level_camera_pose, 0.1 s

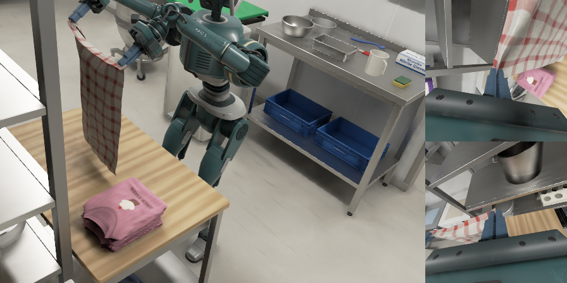R -377 560 1379, -47 48 -74, -75 23 62, 2. L -182 595 1175, -59 59 -55, 42 81 41, 2. Base. Camera 1892, 8 58 81, 99 -14 0
R406640595453548426425523562002 L455649544441559445542581541002 B500500500

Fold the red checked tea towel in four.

R406640595453548426425523562000 L455649544441559445542581541000
